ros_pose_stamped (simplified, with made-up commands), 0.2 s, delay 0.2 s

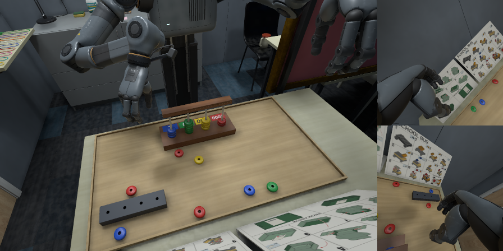R 499 -243 228, -2 0 -100, 79 -61 -1, 51, tips 16 13 124, 27 81 125, 6 81 125, -13 40 66. L 720 112 451, 0 1 -100, -98 20 0, 52, tips 17 -13 124, 27 -81 125, 6 -81 125, -13 -40 67. Base. Camera 979 -208 631, -68 15 -72, 26 96 -4
right_pose: {position: {x: 0.4991, y: -0.2433, z: 0.2277}, orientation: {x: -0.898, y: -0.440, z: 0.007, w: 0.002}}
right_gripper: {position: 0.0514}
right_thumb: {thumb_x: 0.0164, thumb_y: 0.0128, thumb_z: 0.1238}
right_index: {index_x: 0.0266, index_y: 0.0806, index_z: 0.1248}
right_middle: {middle_x: 0.0056, middle_y: 0.0807, middle_z: 0.1247}
right_ring: {ring_x: -0.0131, ring_y: 0.0402, ring_z: 0.0664}
left_pose: {position: {x: 0.7200, y: 0.1121, z: 0.4508}, orientation: {x: -0.631, y: 0.776, z: 0.003, w: 0.002}}
left_gripper: {position: 0.0520}
left_thumb: {thumb_x: 0.0166, thumb_y: -0.0126, thumb_z: 0.1239}
left_index: {index_x: 0.0266, index_y: -0.0808, index_z: 0.1248}
left_middle: {middle_x: 0.0056, middle_y: -0.0814, middle_z: 0.1249}
left_ring: {ring_x: -0.0131, ring_y: -0.0403, ring_z: 0.0667}
base: {forward: 0.0000, left: 0.0000, turn_left: 0.000}

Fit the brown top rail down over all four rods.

right_pose: {position: {x: 0.5043, y: -0.2665, z: 0.2272}, orientation: {x: -0.916, y: -0.402, z: 0.010, w: -0.002}}
right_thumb: {thumb_x: 0.0165, thumb_y: 0.0132, thumb_z: 0.1237}
right_index: {index_x: 0.0265, index_y: 0.0801, index_z: 0.1249}
right_middle: {middle_x: 0.0056, middle_y: 0.0801, middle_z: 0.1247}
right_ring: {ring_x: -0.0132, ring_y: 0.0402, ring_z: 0.0665}
left_pose: {position: {x: 0.7201, y: 0.1125, z: 0.4507}, orientation: {x: -0.631, y: 0.776, z: 0.003, w: 0.002}}
left_gripper: {position: 0.0519}
left_thumb: {thumb_x: 0.0166, thumb_y: -0.0129, thumb_z: 0.1239}
left_index: {index_x: 0.0267, index_y: -0.0810, index_z: 0.1248}
left_ring: {ring_x: -0.0132, ring_y: -0.0403, ring_z: 0.0662}
base: {forward: -0.0001, left: 0.0000, turn_left: 0.000}
